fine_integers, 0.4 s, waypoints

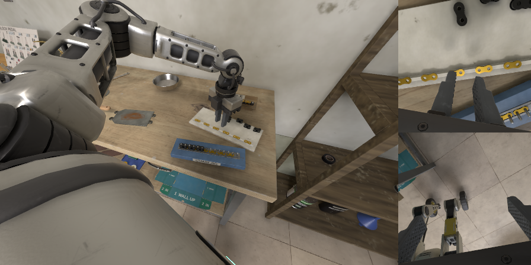R 373 -279 236, 0 0 -100, 0 -100 0, 110. L 460 229 63, -1 0 -100, -28 -96 0, 24. Base. Head 39 48. Camera 102 49 428, 53 42 -74, 62 -78 0
37265,-27928,23554,31412,-14,15,11000,45967,22948,6275,-31093,4429,135,2365,0,0,0,6743,8320

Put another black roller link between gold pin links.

37260,-27935,23541,31415,-14,7,11000,51924,23034,5075,-31410,-148,69,2365,-24,0,0,6741,8320
